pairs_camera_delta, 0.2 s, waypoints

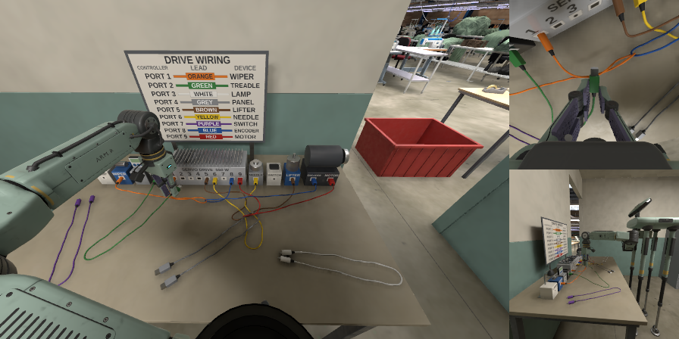R -284 71 612, 2 75 66, 91 26 -32, 15. Base. Head 0 40. Camera 543, 0 -77 -64

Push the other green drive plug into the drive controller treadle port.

position x=-10 y=-14 z=+30 rotation rx=+0.5 ry=-14.9 rz=-11.8 grip=-15
